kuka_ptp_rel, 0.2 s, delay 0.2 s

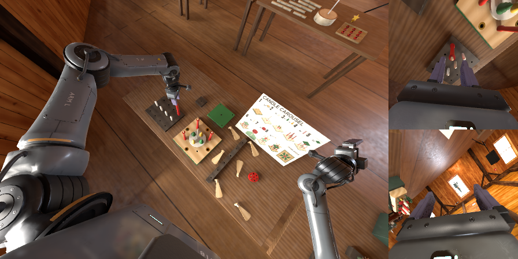R joints 18 42 -30 100 51 -60 54, 620 -486 397, 73 -61 -31, 68 56 48, 94. L joints 90 39 -123 70 -59 11 -132, 561 365 212, 0 -1 -100, -97 -25 0, 38. Torso joints 570. Base. Head 30 69. Camera 209 28 918, 31 18 -93, 50 -87 0

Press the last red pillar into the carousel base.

L: PTP_REL {A1 -0.01, A2 0.04, A3 -0.01, A4 -0.03, A5 0.02, A6 0.02, A7 -0.06}
